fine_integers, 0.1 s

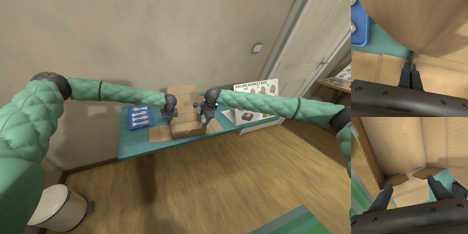R 777 -136 91, 21 6 -97, 93 29 22, 81. L 779 106 51, 26 8 -96, 29 -96 0, 2. Base. Head 4 39. Camera 148 13 612, 77 6 -63, 8 -100 0
77747,-13612,9061,17758,24097,2706,8115,77932,10650,5081,-30434,-4446,-4153,222,0,0,0,764,6777

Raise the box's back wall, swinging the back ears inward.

77769,-13579,8471,17769,23983,2903,8191,77150,10427,4461,-29847,-4291,-6266,20,-6,-2,-2,762,6777
